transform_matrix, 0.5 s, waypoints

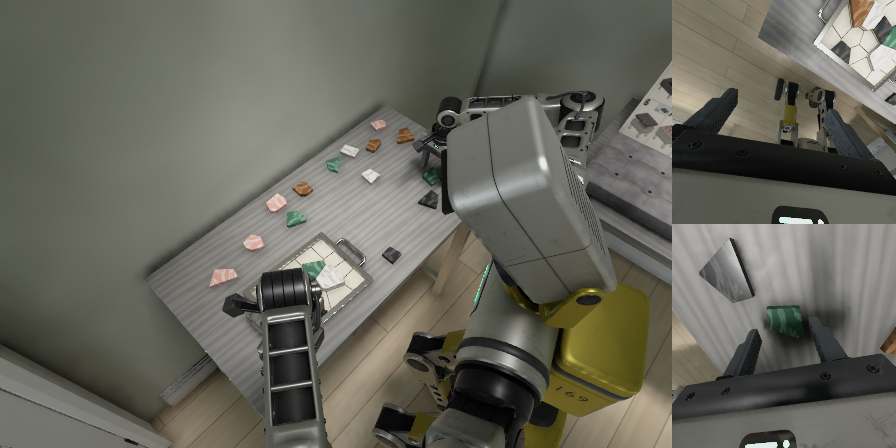R 311 -493 849, 0 1 -100, 95 -32 -1, 61. L 339 218 1081, 0 0 -100, 0 -100 0, 110. Base. Camera 179 394 1766, 26 -51 -82, -89 -46 0
right matrix: 0.324 0.946 -0.005 0.311 0.946 -0.324 0.005 -0.493 0.003 -0.006 -1.000 0.849; gripper: 0.061
left matrix: 1.000 0.002 -0.001 0.339 0.002 -1.000 -0.001 0.218 -0.001 0.001 -1.000 1.081; gripper: 0.110
base: 0.000 0.000 0.000

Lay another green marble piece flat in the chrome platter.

right matrix: 0.328 0.945 0.000 0.311 0.945 -0.328 -0.003 -0.496 -0.003 0.001 -1.000 0.824
left matrix: 1.000 0.002 -0.001 0.339 0.002 -1.000 0.000 0.218 -0.001 0.000 -1.000 1.081
